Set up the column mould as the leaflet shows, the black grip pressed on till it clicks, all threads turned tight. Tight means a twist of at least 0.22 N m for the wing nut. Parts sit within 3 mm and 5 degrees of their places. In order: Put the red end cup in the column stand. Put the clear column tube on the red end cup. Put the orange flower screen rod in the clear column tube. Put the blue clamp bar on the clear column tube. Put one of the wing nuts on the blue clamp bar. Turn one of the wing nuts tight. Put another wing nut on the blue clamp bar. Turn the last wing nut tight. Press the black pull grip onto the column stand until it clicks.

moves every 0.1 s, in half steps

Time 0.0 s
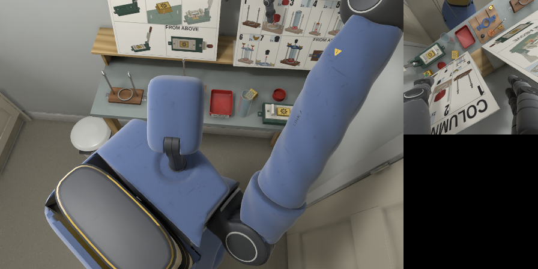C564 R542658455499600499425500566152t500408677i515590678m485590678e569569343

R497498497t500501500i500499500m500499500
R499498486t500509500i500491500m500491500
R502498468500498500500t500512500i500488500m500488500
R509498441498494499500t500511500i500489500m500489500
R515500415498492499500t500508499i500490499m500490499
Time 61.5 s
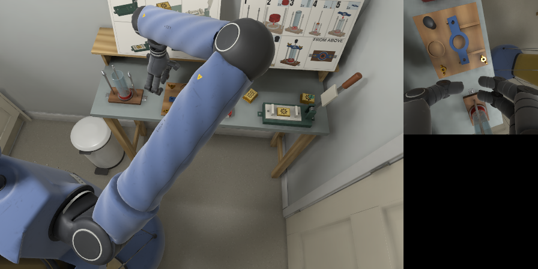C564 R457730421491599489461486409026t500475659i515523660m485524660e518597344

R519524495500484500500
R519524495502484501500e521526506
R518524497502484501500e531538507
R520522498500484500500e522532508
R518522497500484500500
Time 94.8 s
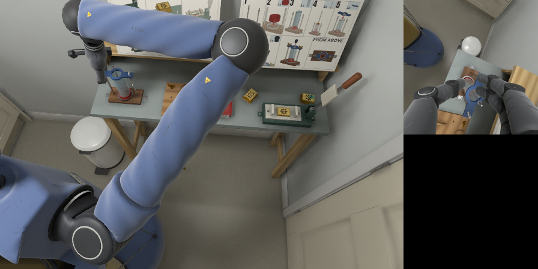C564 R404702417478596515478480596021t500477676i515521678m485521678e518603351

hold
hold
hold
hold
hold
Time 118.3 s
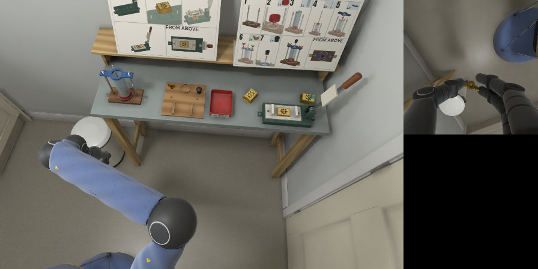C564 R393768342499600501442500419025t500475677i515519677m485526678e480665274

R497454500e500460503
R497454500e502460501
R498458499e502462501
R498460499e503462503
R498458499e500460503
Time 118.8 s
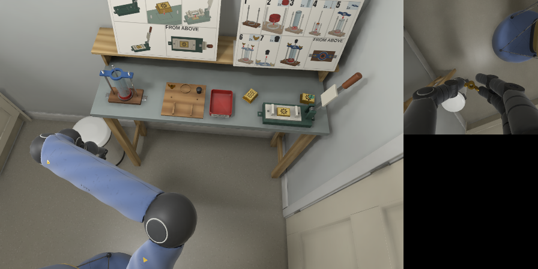C564 R393757342499600501442500419025t500475677i515519677m485526678e480653274

R497454500e502460501
R497456500e502462501
R498458499e502462501
R498460499e502462501
R498458499e500462503
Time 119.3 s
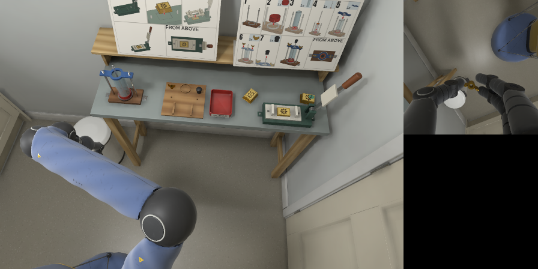C564 R393745342499600501442500419025t500475677i515519677m485526678e480642273

R497458500e502462504
R496456499e500460503
R497456497e502460501
R498458499e503462503
R497456500e502460501
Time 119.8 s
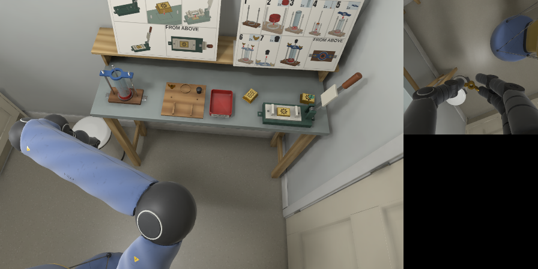C564 R393735342499600501442500419025t500475677i515519677m485526678e480631274

R497456500e500460503
R498454499e502460501
R498456499e503462503
R498456499e502460501
R496458499e500462503
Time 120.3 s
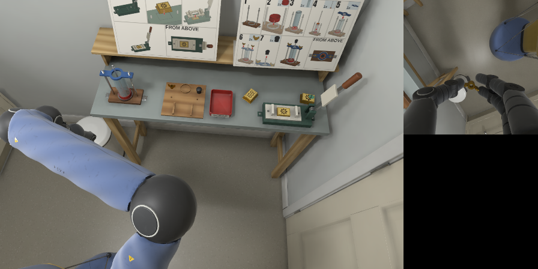C564 R393723342499600501442500419025t500475677i515519677m485526678e480619273

R496458499e500462503
R497456500e502462501
R498458499e503462503
R498458499e503462503
R498458499e500462503
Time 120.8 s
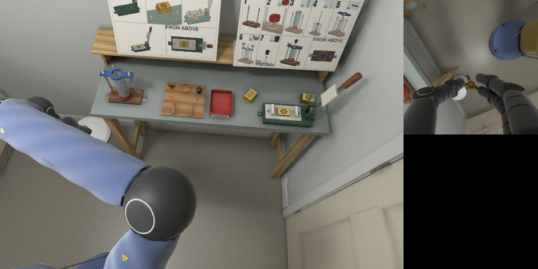C564 R393712342499600501442500419025t500475677i515519677m485526678e480608274

R496456499e502462501
R496458499e500462503
R497456500e502460501
R498456499e502460501
R497458497e502462501
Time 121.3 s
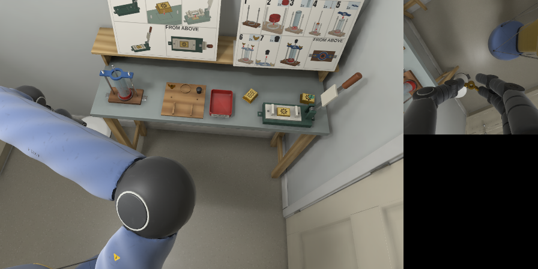C564 R393701342499600501442500419025t500475677i515519677m485526678e480597274

R497460497e502464504
R497462500e502464504
R497466500e503466505
R497474497e503472505
R497480497e502480504
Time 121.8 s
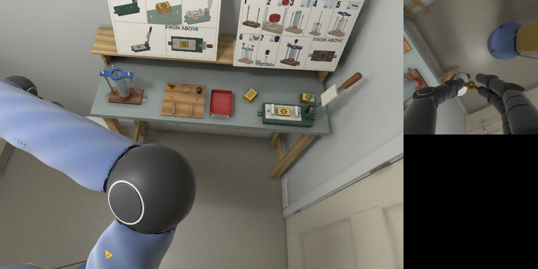C564 R393691342499600501442500419025t500475677i515519677m485526678e480587274

R497486500e502490501
hold
hold
R497496497
hold
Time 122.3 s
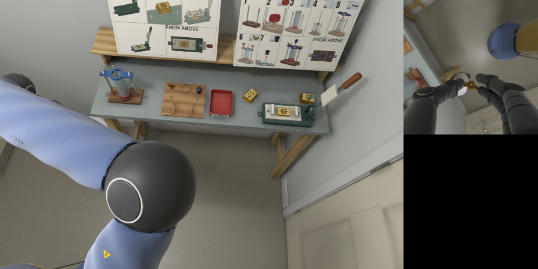C564 R393690342499600501442500419025t500475677i515519677m485526678e480586274

hold
hold
B503501500
B509504500
B517507500
R496500505 B525509500
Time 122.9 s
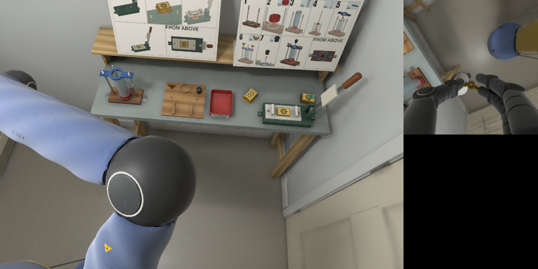C564 R393690345499600501442500419025t500475677i515519677m485526678e481586279

B533512500
B539514500
B544516500
B548518500
B551520500
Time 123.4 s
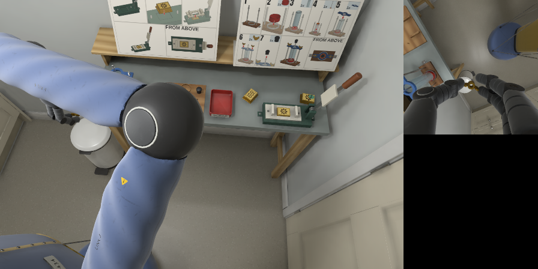C564 R396690369499600501442500419025t500475677i515519677m485526678e483586301

B553520501
B554520501
B554521500
B553520500
B550519500
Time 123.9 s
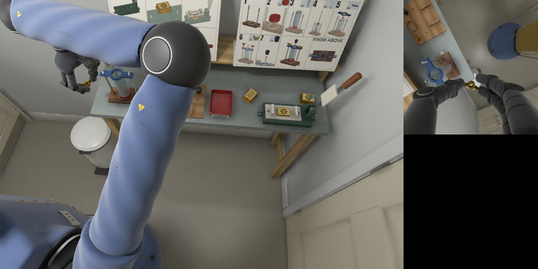C564 R399690396499600501442500419025t500475677i515519677m485526678e487586332

B546517500
B541515500
B535513501
B529511501
B522509500
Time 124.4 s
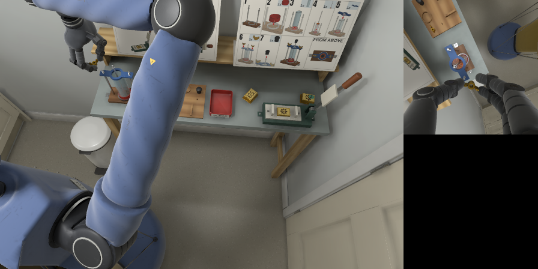C564 R401690420499600501442500419025t500475677i515519677m485526678e489586354

B514506500
hold
hold
hold
hold
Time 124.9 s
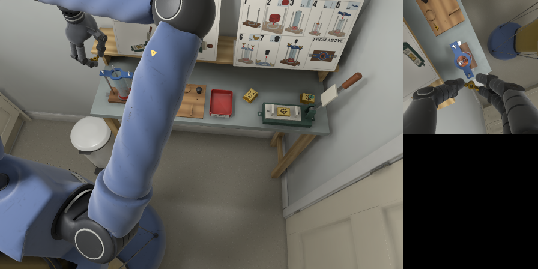C564 R402689425499600501442500418025t500475677i515519677m485526678e490585358

hold
hold
hold
hold
R493516505
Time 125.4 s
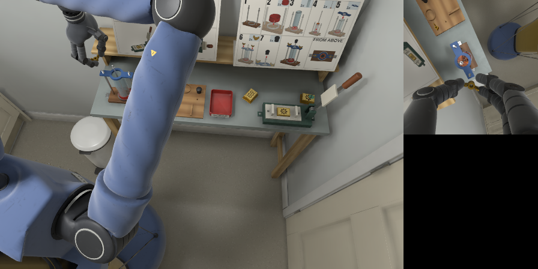C564 R402690425499600501442500419025t500475677i515519677m485526678e490586358

R493538512497500500500
R492550516494500501500
R492548516
R491538511498500499500
R492526507498500499500
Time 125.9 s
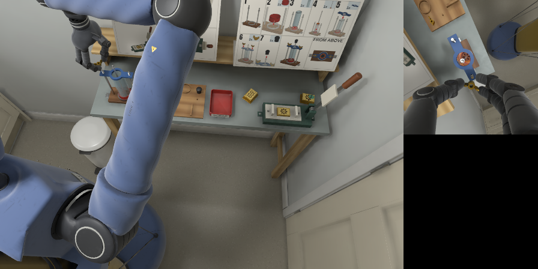C564 R400702429499600498442497419025t500475677i515519677m485526678e488592366

R495512503
hold
hold
R497498500
hold
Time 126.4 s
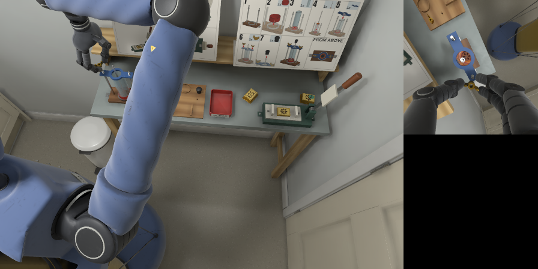C564 R400703430499600497442497419025t500475677i515519677m485526678e487593367

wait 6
R496498499
hold
hold
R497498500
hold
hold
R498500496
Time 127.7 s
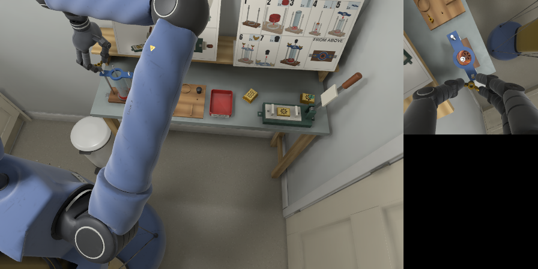C564 R400703430499600497442497419025t500475677i515519677m485526678e487594367

R501502493
R503502493
R503502493499500502500
R502504491
R502504491
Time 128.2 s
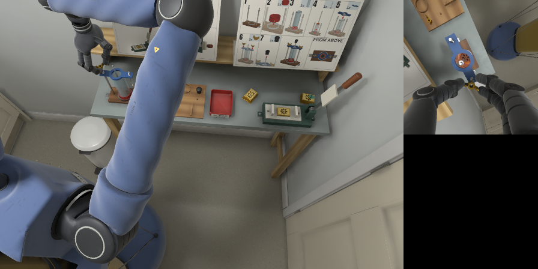C564 R401704428498600497442496419025t500475677i515519677m485526678e490595367

R501504493e501498498
R499506494
R497506497
R497508500
R497508500
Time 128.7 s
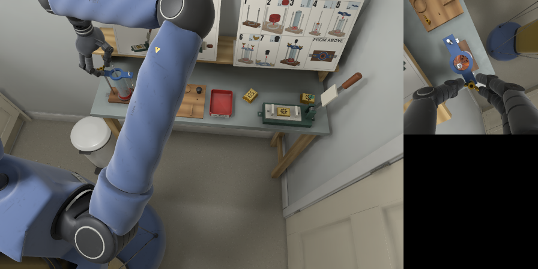C564 R402706427498600497442496419025t500475677i515519677m485526678e490595367

R498508499
R497508497
R497506497
R497502500
R497500500
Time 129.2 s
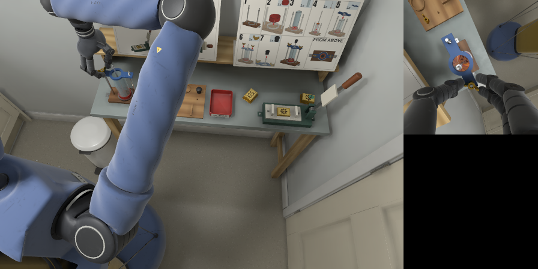C564 R402709427498600497442496419025t500475677i515519677m485526678e491596368

hold
hold
R497498500
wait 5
Rt500501500m500497500
Rt500499500m500501500
Rt500498500i500502500m500502500
Rt500497500i500504500m500503500
Rt500496500i500505500m500504500
Rt500493500i500511501m500506500
Rt500494500m500503500
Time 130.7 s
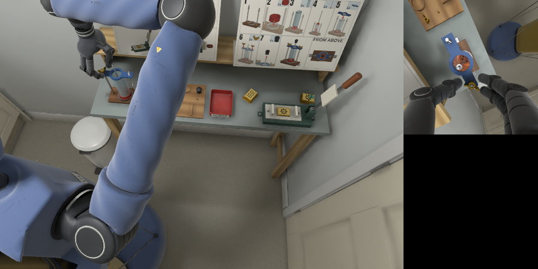C564 R402709428498600497442496419035t500470677i515525677m485532678e491596368

Rm500501500
Ri500504500
hold
R492496501
R483492505
R475492503
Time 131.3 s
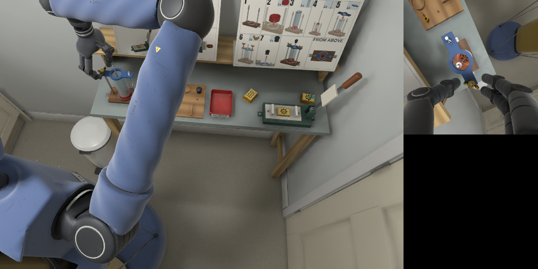C564 R401709428498600497442496419043t500466677i515532678m485533678e489596369

R467494496
R483498486501500498500
R512498476503500500500
R525498466
R517500460
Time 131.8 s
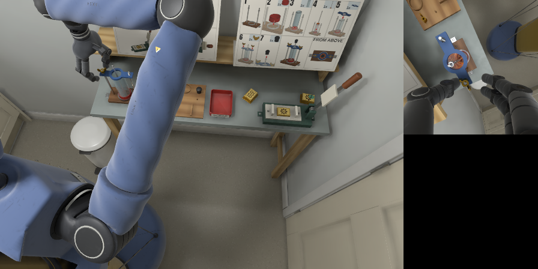C564 R400708424498600498442498419044t500466677i515532678m485533678e491595367

R497500459500500500500
R476498463501500498500
R462498474501500498500t500502499e483494505
R455500489t500503499e474496513
R457500509
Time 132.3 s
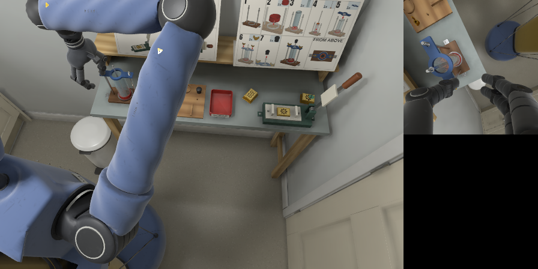C564 R395708416499600499441499419045t500465677i515532678m485533678e490594367

R462500528502498501500
R478500536t500501500
R497500542
R517500537
R530500527t500497501
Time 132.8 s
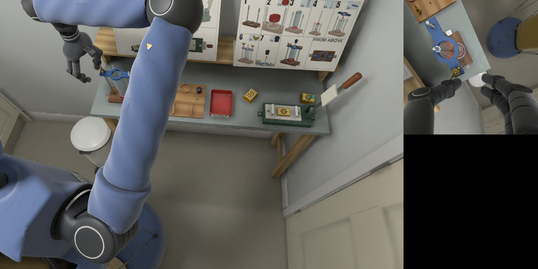C564 R391708425499600500442499418040t500469676i515533678m485533678e485596371

R536498509t500496501
R539498490t500496501e532498480
R531498474t500496501
R519498464
R502498460t500499500
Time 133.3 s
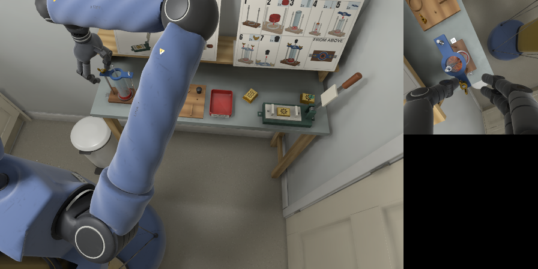C564 R400708422498600500442499418046t500464677i515532678m485533678e493595366

R483498461
R466498472t500502499
R456500485t500504499
R455500502t500505499
R455500523t500506499e465502521
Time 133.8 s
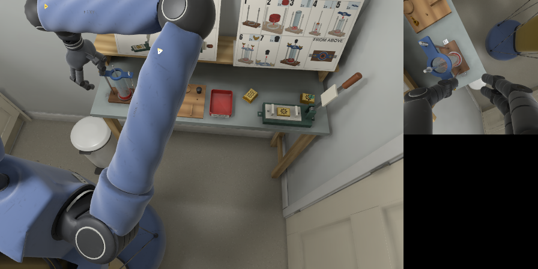C564 R394708416499600500441500419046t500464677i515532678m485533678e489595367

R467502540t500504500
R487500544
R511498537t500499501
R529498528t500497501
R538498513t500495501
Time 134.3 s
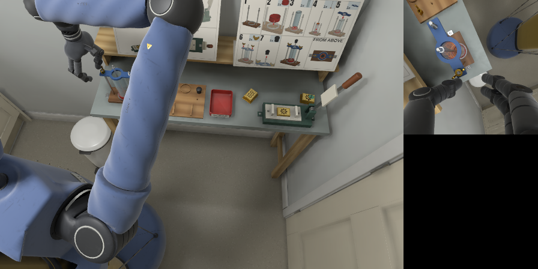C564 R393709426499600500442499419039t500470676i515533678m485533678e485595370

R539500496t500495501
R532498480t500495501
R522498466t500496500
R504498460t500498500e518494484
R487498459
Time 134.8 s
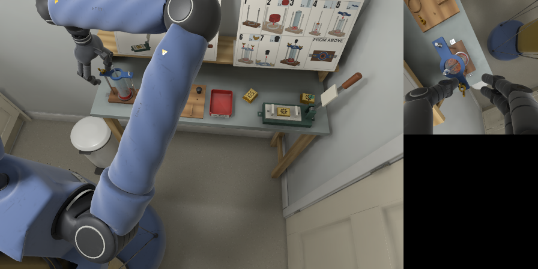C564 R401709422498600500442499418047t500463677i515532678m485533678e493595365

R470498468t500502500
R460500480t500504499
R456500500t500505499
R455500517t500506499
R463500537
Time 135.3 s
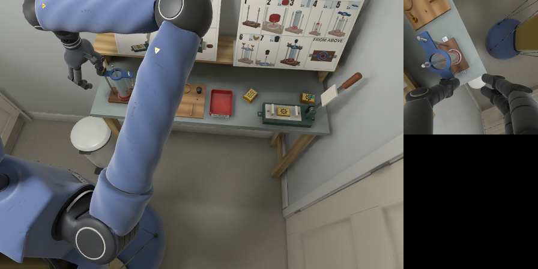C564 R392709417499600500441500419044t500466676i515532678m485533678e487595368

R483500543
R507500539e496502505
R523500532t500497501
R535498518t500496501
R540498502
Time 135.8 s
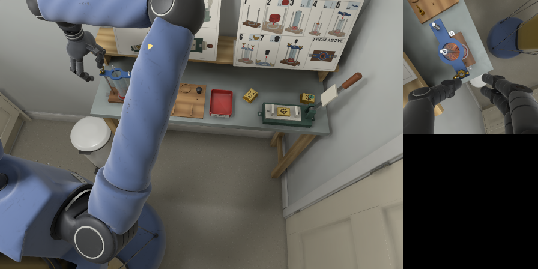C564 R394709426498600500442499418041t500469676i515533678m485533678e486595370

R537498483t500496501
R527498470t500496501
R510498462
R493498458
R475498464
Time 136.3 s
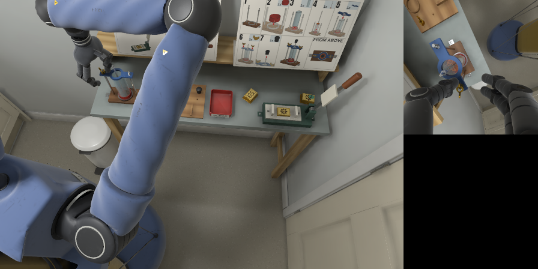C564 R400709420498600501442499418047t500463677i515533678m485533678e494595365

R462500477t500503499
R455500495t500504499e469498516
R454500512t500505499e464498519
R458498533t500505499
R474500541
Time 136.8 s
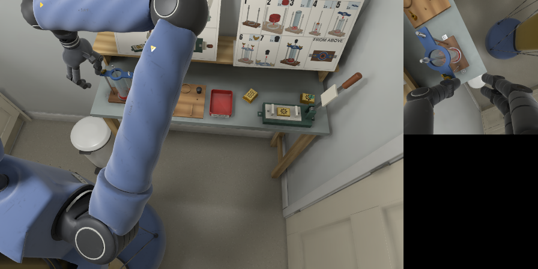C564 R391709419499600500441500419042t500468676i515533678m485533678e485594369

R500500541
R521500535t500498501
R534500522t500496501
R538498507t500495501
R528498500t500495501
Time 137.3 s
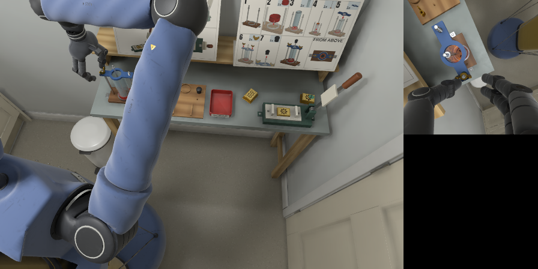C564 R396709426498600500442499418041t500468676i515533678m485533678e488596369

R513498497
Rt500497501
Rt500499500
hold
R499498494t500501500
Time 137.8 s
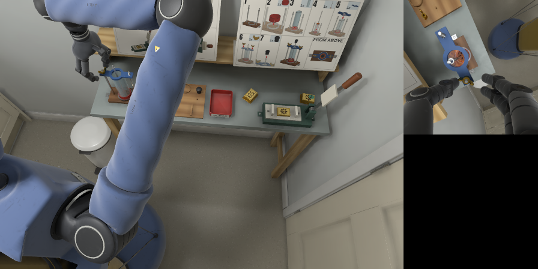C564 R398709426498600500442499418046t500464677i515533678m485533678e489596369

R502498488
R503498484t500502500
R501498483
R500498482t500504499
R497498482
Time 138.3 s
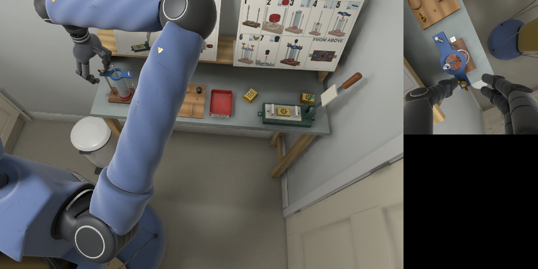C564 R399709423499600500442500418048t500462677i515533678m485533678e491596367

R495498483t500506499e501496496
R495498483t500508498
R494498485t500509498
R494498485t500512498
R494498485t500514497
